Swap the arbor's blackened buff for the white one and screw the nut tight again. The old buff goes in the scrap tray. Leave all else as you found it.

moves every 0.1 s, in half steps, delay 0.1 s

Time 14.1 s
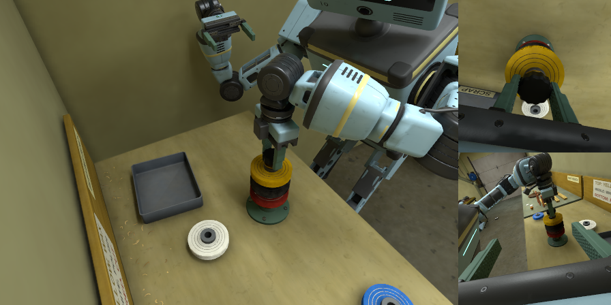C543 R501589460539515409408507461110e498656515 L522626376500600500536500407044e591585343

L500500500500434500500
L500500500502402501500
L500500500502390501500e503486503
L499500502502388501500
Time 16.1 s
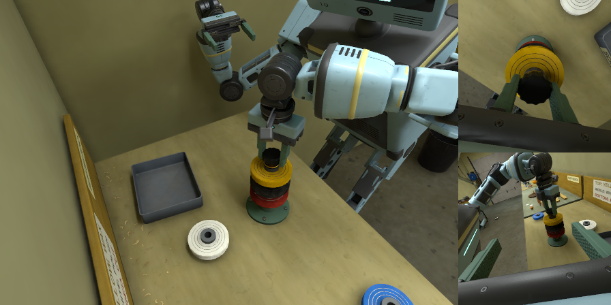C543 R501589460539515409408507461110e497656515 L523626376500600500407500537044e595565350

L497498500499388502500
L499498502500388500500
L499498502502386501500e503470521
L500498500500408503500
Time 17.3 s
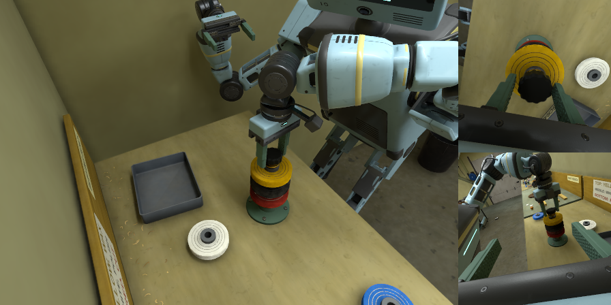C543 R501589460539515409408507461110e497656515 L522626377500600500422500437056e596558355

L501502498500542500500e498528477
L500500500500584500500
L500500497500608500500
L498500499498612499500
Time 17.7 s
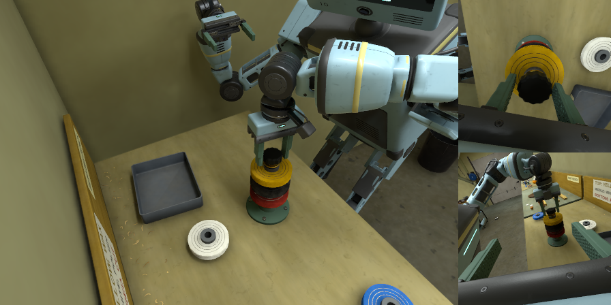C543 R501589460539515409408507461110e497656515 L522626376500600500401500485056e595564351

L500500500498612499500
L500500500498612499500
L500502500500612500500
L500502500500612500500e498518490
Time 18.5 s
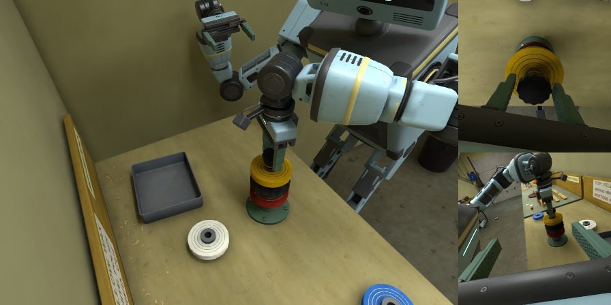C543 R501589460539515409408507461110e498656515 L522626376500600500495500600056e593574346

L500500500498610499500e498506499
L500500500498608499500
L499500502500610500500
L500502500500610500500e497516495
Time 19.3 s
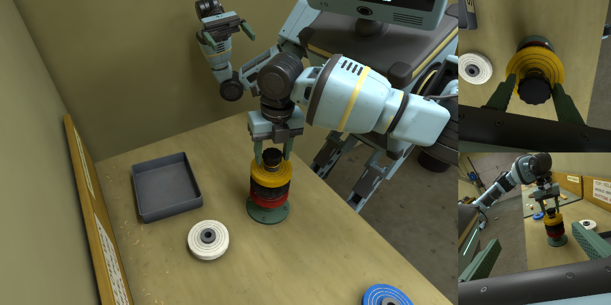C543 R501589460539515409408507461110e497656515 L522626376500600500600500497056e592581344

L500500500498614499500
L500500500498612499500
L500500500498612499500
L500500500500608500500e496510499
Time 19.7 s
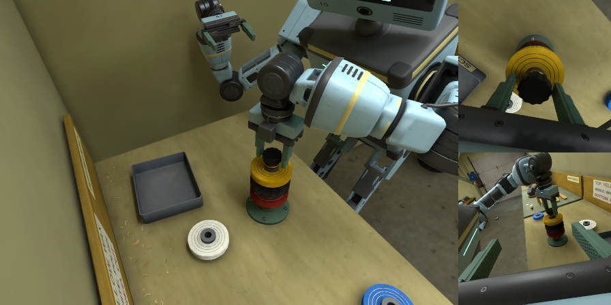C543 R501589460539515409408507461110e497656515 L522626376500600500565500424056e591584343

L500500500500574500500
L500500500500532500500
hold
L500502500498500499478
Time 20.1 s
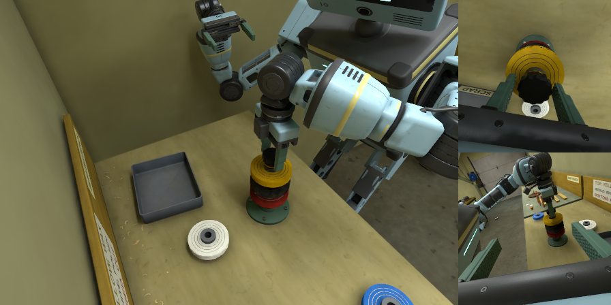C543 R501589460539515409408507461110e497656515 L522626376500600500536500407056e591585343

hold
hold
hold
L500500500500496500500
L500500500500462500500
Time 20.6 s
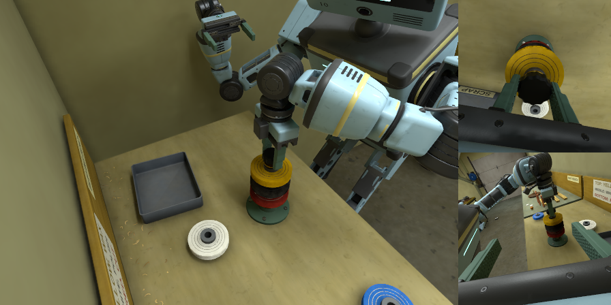C543 R501589460539515409408507461110e497656515 L522626376500600500536500407045e591585343

L500500500502418501500
L500498500502394501500e507484501
L500498500502388501500
L499498502502388501500
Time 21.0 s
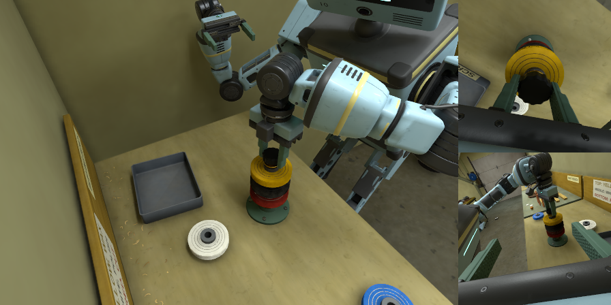C543 R501589460539515409408507461110e497656515 L522626376501600500583499444045e591582344

L499498502502388501500
L499498502500388503500e507478504
L499498502500388503500
L499498502500386503500
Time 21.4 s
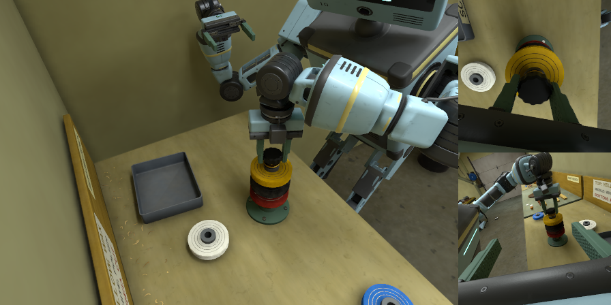C543 R501589460539515409408507461110e498656515 L523626376501600500597499523045e592578345

L499498502500386503500
L499498502499388504500e507482504
L499498502499388504500
L499498502499388504500e508476506
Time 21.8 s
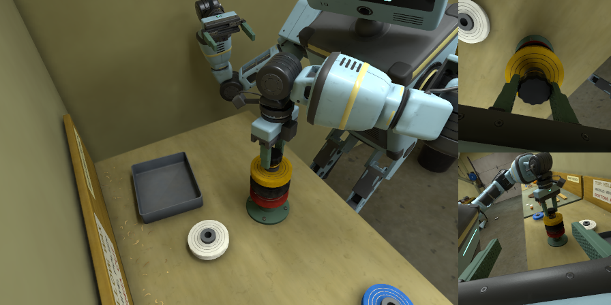C543 R501589460539515409408507461110e497656515 L523626376501600501548499588045e593575345

L499498502499388502500
L499498502499388502500
L499498502499388502500e507474511
L499498502499388502500
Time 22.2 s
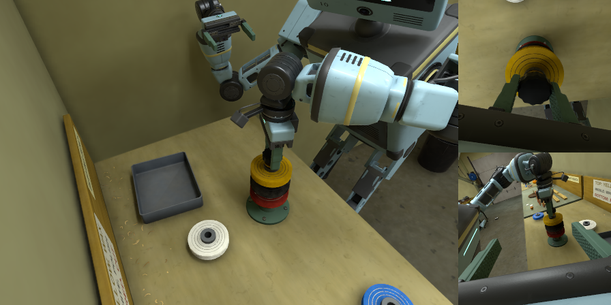C543 R501589460539515409408507461110e497656515 L523626376500600501467500594045e594571347

L499498502499388502500
L499498502499388502500
L499498502499388502500e506472515
L499498502499388502500
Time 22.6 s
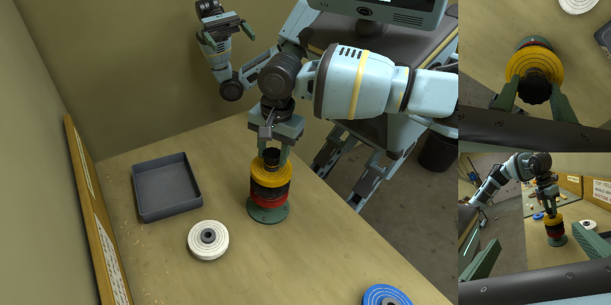C543 R501589460539515409408507461110e497656515 L523626376500600500408500539045e595566350

L499498502500386503500
L499498502500388503500e505470519
L499498502500390503500
L499498502500424503500
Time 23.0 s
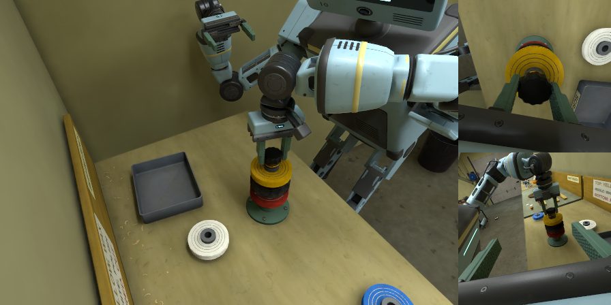C543 R501589460539515409408507461110e497656515 L523626376501600500409501458045e596560354

hold
hold
L499498502499500502500
hold
L500500500500500500500
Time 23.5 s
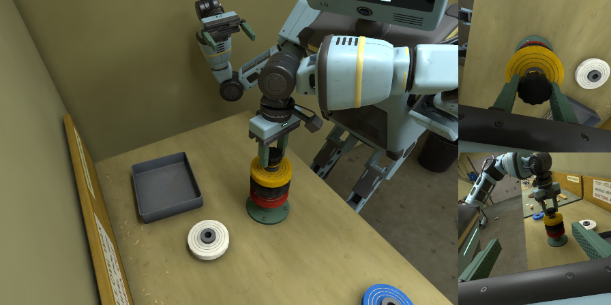C543 R501589460539515409408507461110e497656515 L523626376501600500422501437045e596559355

hold
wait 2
L500500500500500500511
hold
hold
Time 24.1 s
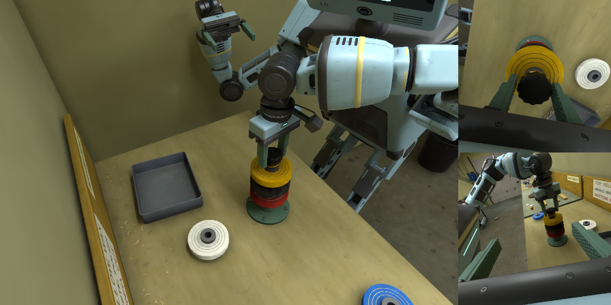C543 R501589460539515409408507461110e497656515 L523625376501600500422501437056e596559354

L500500500
hold
L500500500499530502500
L500498500499576502500
L500500500500604500500
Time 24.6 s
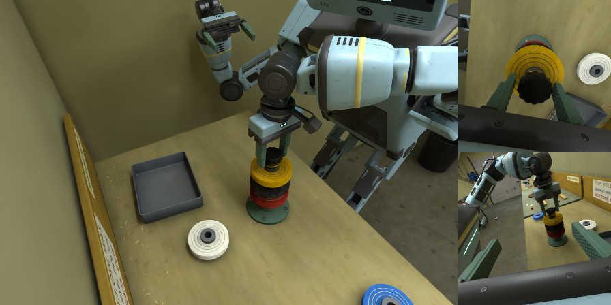C543 R501589460539515409408507461110e497656515 L523625376500600500409500459056e596561353

L498500499500610500500
L498500499498610499500
L500500500498612499500e496520489
L500500500498612499500
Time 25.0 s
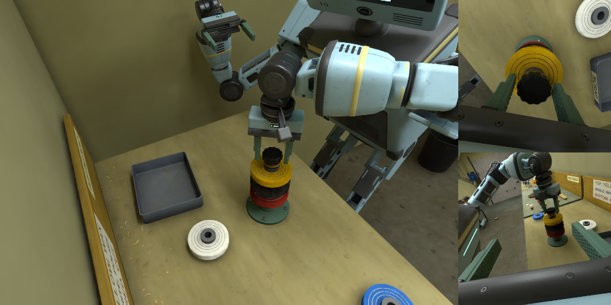C543 R501589460539515409408507461110e497656515 L522625376500600500408500540056e595566349

L500500500500612500500
L500502500500612500500
L500502500500614500500
L500500500498612499500e498516493
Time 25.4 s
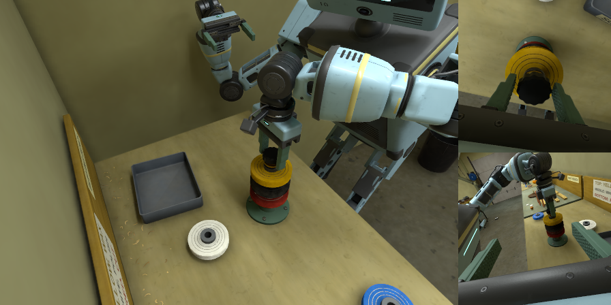C543 R501589460539515409408507461110e497656515 L522625376500600500468500595056e594572347

L500500500498612499500
L502500501500612500500
L500502500500612500500
L500500500498612499500e498512496
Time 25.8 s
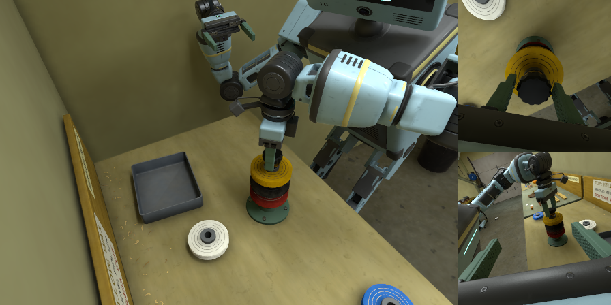C543 R501589460539515409408507461110e497656515 L522625376500600500549500587056e593576345

L500500500498612499500
L500500500500612500500
L500500500500614500500
L500500500500612500500
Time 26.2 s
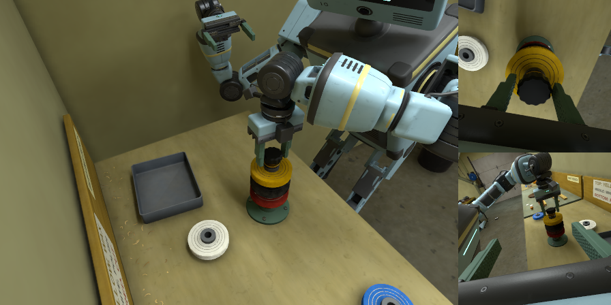C543 R501589460539515409408507461110e497656515 L522625376500600500598500522056e592580344

L500500500498612499500
L500500500498612499500e494508501
L500500500498614499500
L500500500500612500500
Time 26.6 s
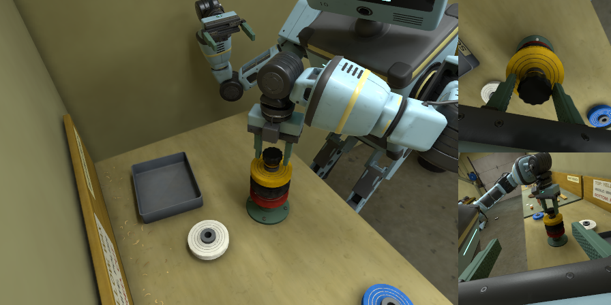C543 R501589460539515409408507461110e497656515 L522625376500600500582500442056e591583344

L500500500500612500500
L501500498498584499500
L500500500498538499500
L499502502500508500500
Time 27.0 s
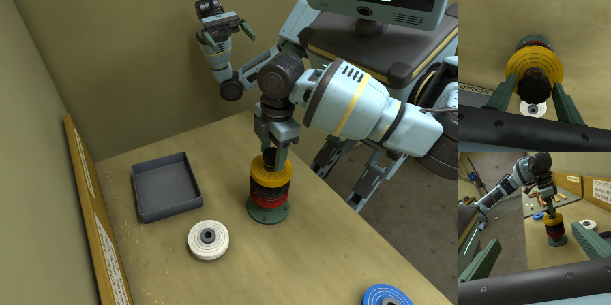C543 R501589460539515409408507461110e497656515 L522625376500600500536500407056e591585343

L500500500500500500478
hold
hold
hold
hold
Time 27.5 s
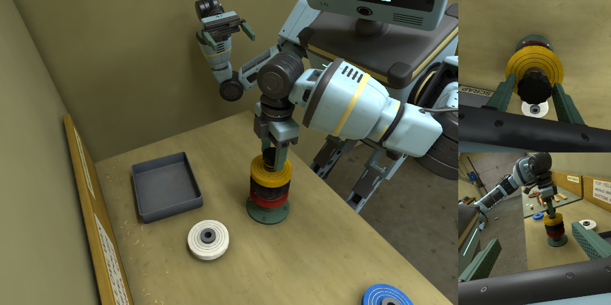C543 R501589460539515409408507461110e497656515 L523625376500600500536500407049e591585343

hold
hold
L500500500500472500500
L500500500502426501500e504486501
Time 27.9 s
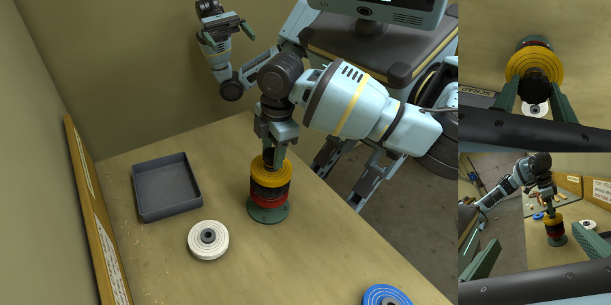C543 R501589460539515409408507461110e497656515 L523625376500600500543500410044e591585343

L500500500502396501500
L500500500502390501500
L500500500502388501500
L500500500502388501500e506484502
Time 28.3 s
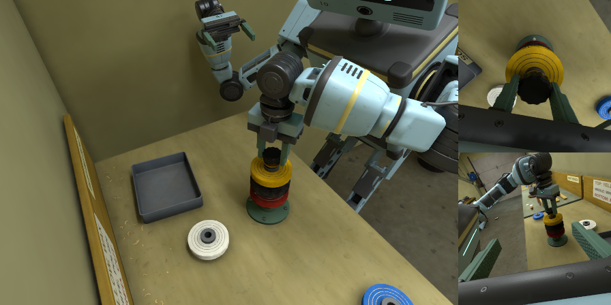C543 R501589460539515409408507461110e498656515 L523625376501600500595499468044e591582344

L500500500500388503500
L500500500500388503500
L500500500500388503500e505482504
L500500500500386503500
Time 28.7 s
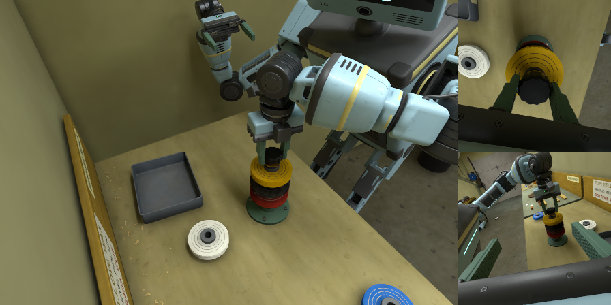C543 R501589460539515409408507461110e497656515 L523625376501600500587499548044e592578345

L500500500500386503500
L500500500499388504500e510478503
L500500500499388504500
L500500500499388502500
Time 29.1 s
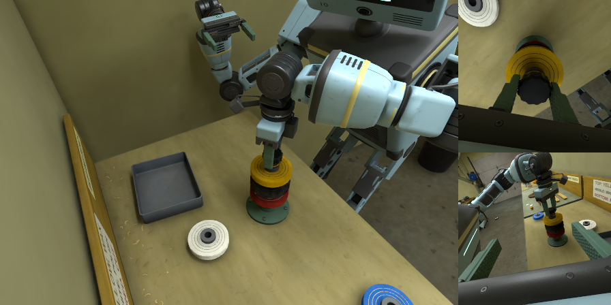C543 R501589460539515409408507461110e497656515 L522625376500600501522499598044e593574346

L500500500499388502500
L500500500499388502500e504474511
L500500500499388502500
L500500500500388500500
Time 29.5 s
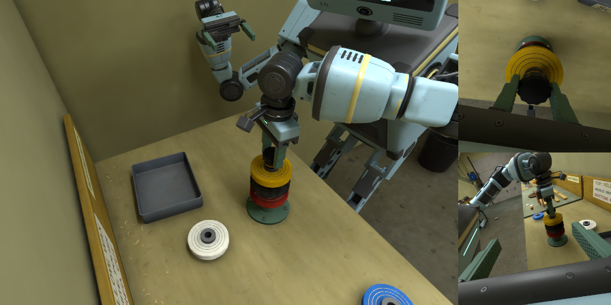C543 R501589460539515409408507461110e497656515 L522625376500600500443500582044e595570347

L500500500500388500500
L500500500500386500500e504472517
L499500502500386500500
L499500502500388500500
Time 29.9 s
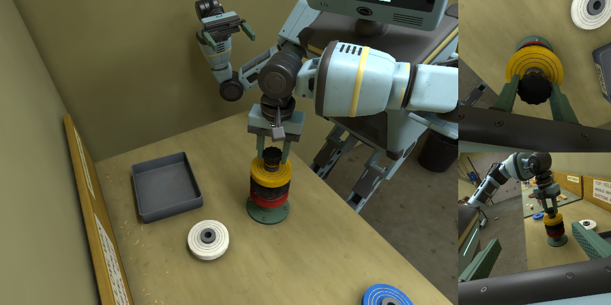C543 R501589460539515409408507461110e497656515 L523625376500600500401500512044e595565351

L499500502502388501500
L499500502502388501500
L499500502502416501500e504476517
L499500502500462503500
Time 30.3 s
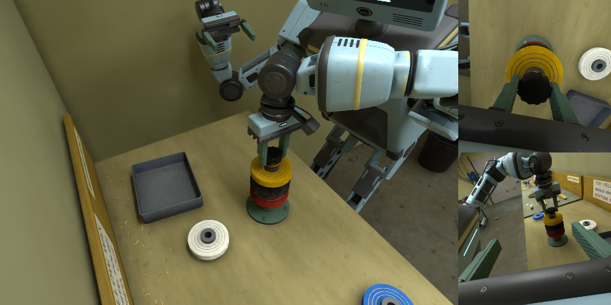C543 R501589460539515409408507461110e497656515 L523625376501600500419501441044e596560354

hold
hold
L500500500500500500500
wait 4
L500500500500500500511
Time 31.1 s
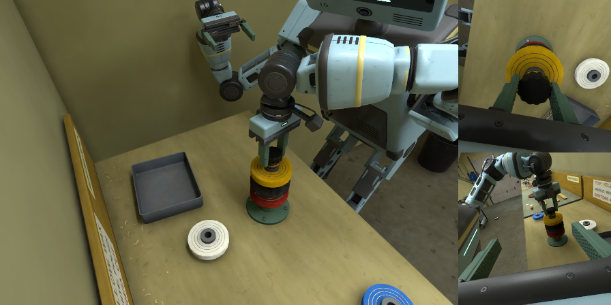C543 R501589460539515409408507461110e497656515 L523625376501600500422500437044e596559355

hold
hold
L500500500
L500500500500522500500
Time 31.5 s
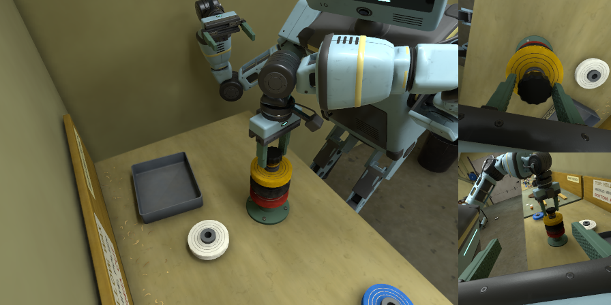C543 R501589460539515409408507461110e497656515 L523625376501600500422500437055e596559355

L499500502500566500500
L500500500500598500500
L500500500500610500500
L500500500500612500500
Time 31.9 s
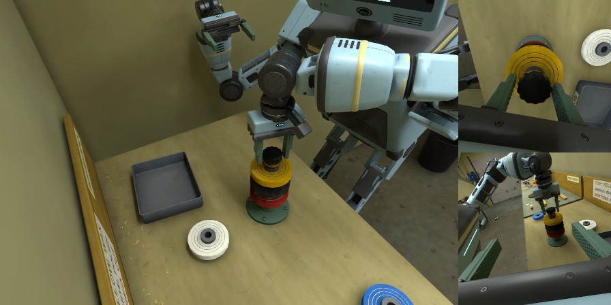C543 R501589460539515409408507461110e497656515 L522625376500600500400500495055e595564351

L500500500500612500500e497520487
L500500500500612500500
L500500500497612500500
L500502500498612499500
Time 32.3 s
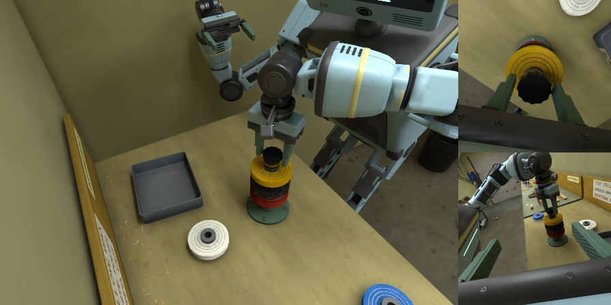C543 R501589460539515409408507461110e497656515 L522625376500600500429500571055e595569348

L500500500500612500500
L498500499500612500500e498520490
L500500500500612500500
L500500500498612499500
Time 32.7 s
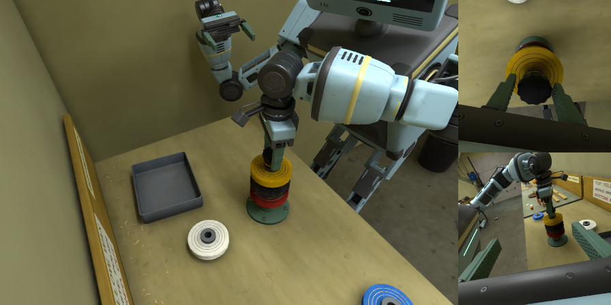C543 R501589460539515409408507461110e497656515 L522625376500600500505500600055e594573346

L500502500498612499500
L500500500500612500500e497516495
L500500500500612500500
L500500500498612499500
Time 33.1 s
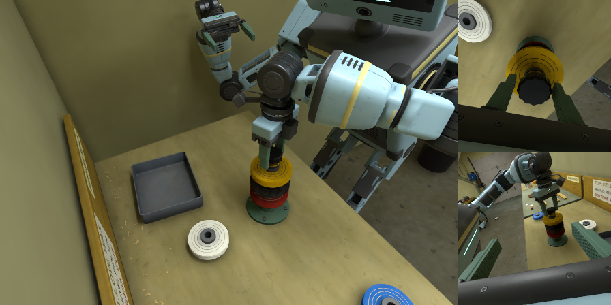C543 R501589460539515409408507461110e497656515 L522625376500600500577500563055e593578345

L500502500498612499500
L500500500500614500500e498512496
L501500498500614500500
L500500500498612499500
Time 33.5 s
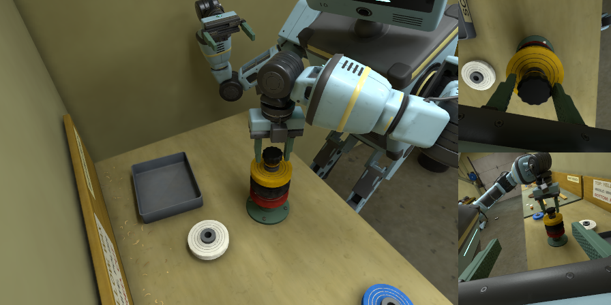C543 R501589460539515409408507461110e497656515 L523625376500600500599500484055e592581344

L500502500498612499500
L500500500498612499500
L500500500500612500500e496510499
L500500500500592500500
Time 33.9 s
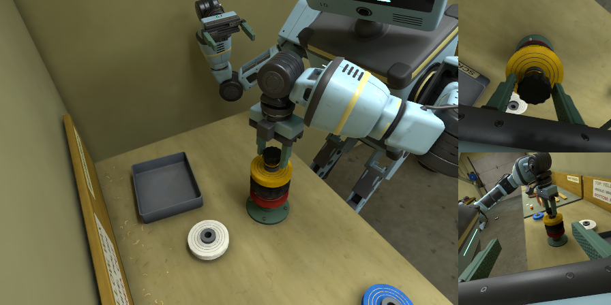C543 R501589460539515409408507461110e497656515 L522625376500600500555500416055e591584343

L500500500500548500500
L500500500
hold
L500500500500500500478
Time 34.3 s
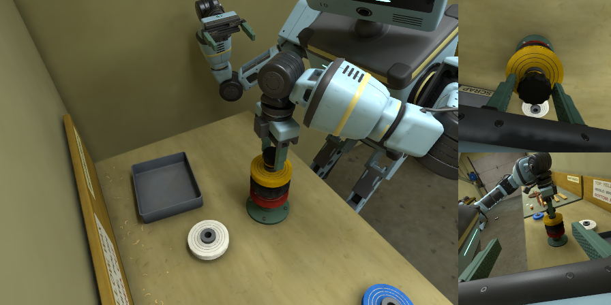C543 R501589460539515409408507461110e497656515 L522625376500600500536500407055e591585343

hold
hold
hold
L500500500500478500500
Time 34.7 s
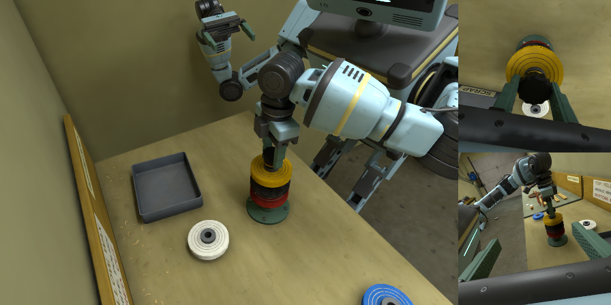C543 R501589460539515409408507461110e497656515 L523625376500600500536500407044e591585343

L500500500500434500500
L500500500500400500500
L500500500500390500500e505480504
L500500500502388501500
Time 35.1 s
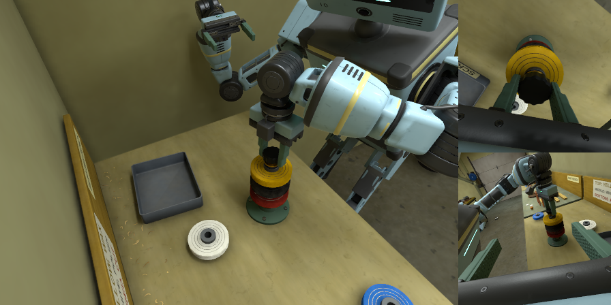C543 R501589460539515409408507461110e497656515 L523625376500600500584500445044e591583344

L500500500502388501500
L500500500502388501500
L500500500502386501500e505482504
L500500500502386501500
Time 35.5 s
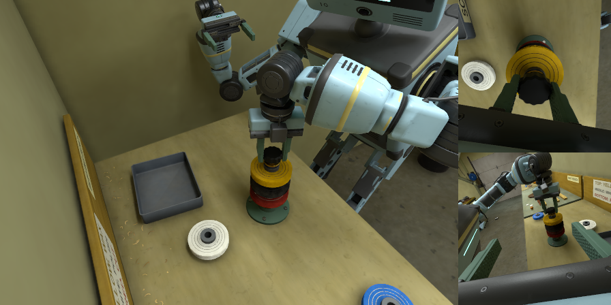C543 R501589460539515409408507461110e497656515 L523625376501600500597499526044e592579344

L500500500500388503500
L500500500500388503500
L500500500500388503500e506480505
L500498500500388503500
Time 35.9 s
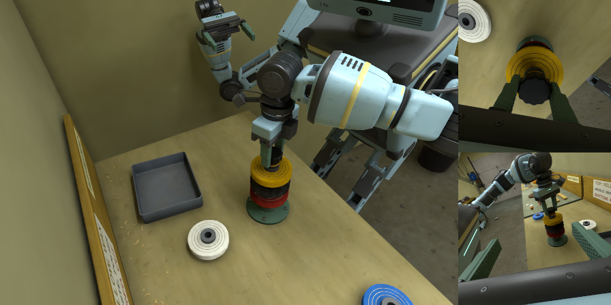C543 R501589460539515409408507461110e497656515 L522625376500600500546500589044e593576345

L500498500500388500500
L500498500500388500500e505474509
L500498500500386500500
L500498500500386500500
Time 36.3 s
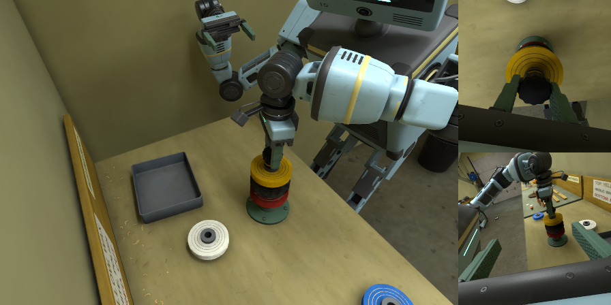C543 R501589460539515409408507461110e497656515 L522625376500600500465500594044e594571347

L500498500502388501500
L500496500500388503500e507472514
L500496500500388503500
L500494500500386503500
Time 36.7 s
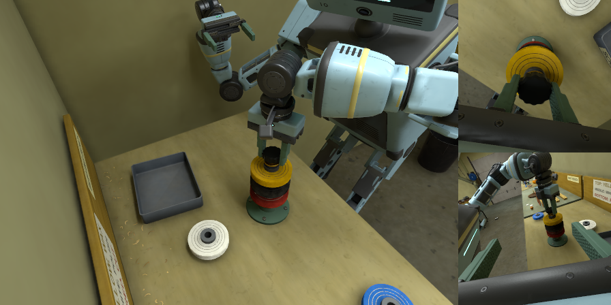C543 R501589460539515409408507461110e497656515 L523625376501600500407501537044e595566350

L500494500500386503500
L499494502500388503500
L499492502500388503500e506468521
L499492502500408503500e507470519
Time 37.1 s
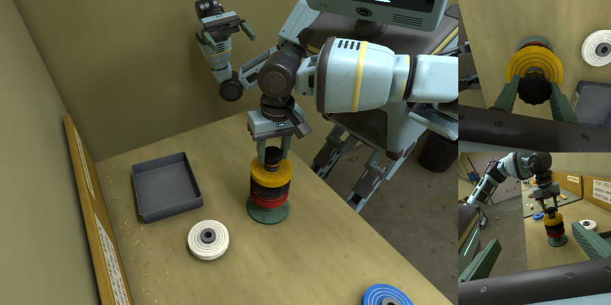C543 R501589460539515409408507461110e497656515 L522624376501600500411501455044e596561353

L500496500500452503500
hold
hold
hold
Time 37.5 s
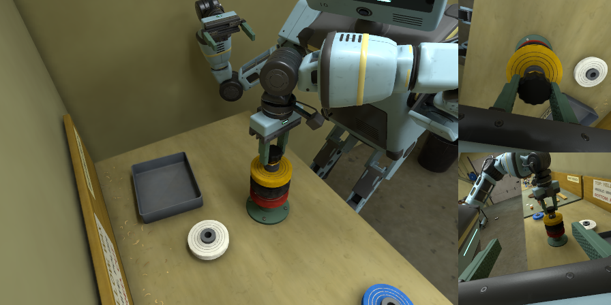C543 R501589460539515409408507461110e497656515 L522624376499600500422500437044e596559354

L502488501
L503476500
L506466489497500503500e514496493
L515464476494500508500e527500480
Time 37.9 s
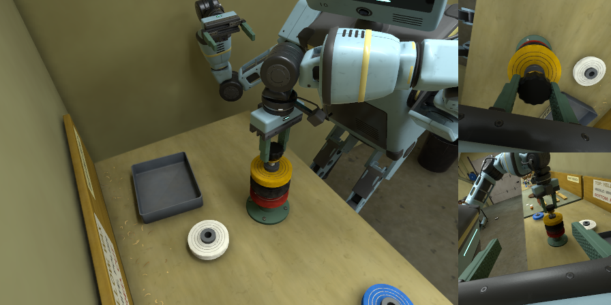C543 R501589460539515409408507461110e497656515 L523619375499600499422499438044e598558354

L532476449487502513500e556508458
L546492426481504520500e576526436
L551500413480504525500e588546425
L553502411478502526500e593552432
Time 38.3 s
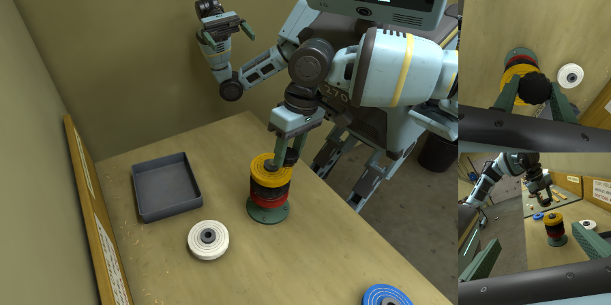C543 R501589460539515409408507461110e497656515 L531616361484598488422480441044e613563342

L553502411477502525500e595556441
L553500414477502525500e595562451
L548500420478502523500e590558463
L543500429482502522500
